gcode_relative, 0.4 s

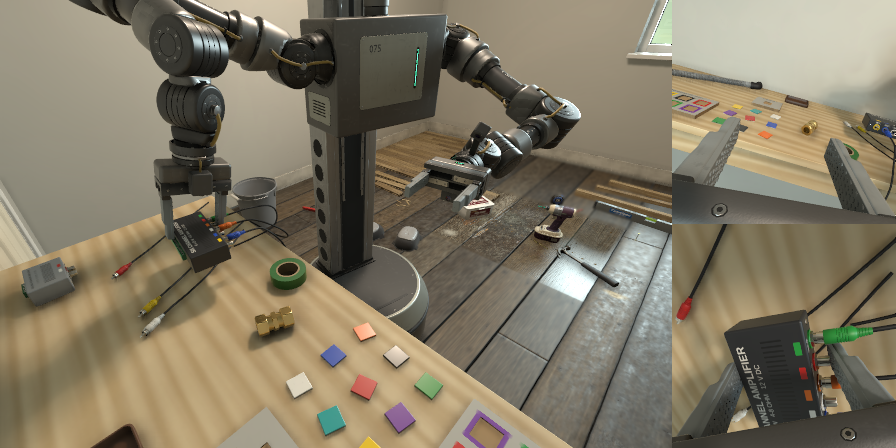R 303 -580 72, 2 -22 -98, -8 97 -22, 74. L 517 -222 119, 34 -94 0, -94 -34 1, 76. Camera 867 -621 389, -73 43 -53, 52 85 -3

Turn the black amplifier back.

T1 G91 G1 X1.9 Y-19.5 Z-33.7 A0.0 B0.0 C-0.5 S64.5
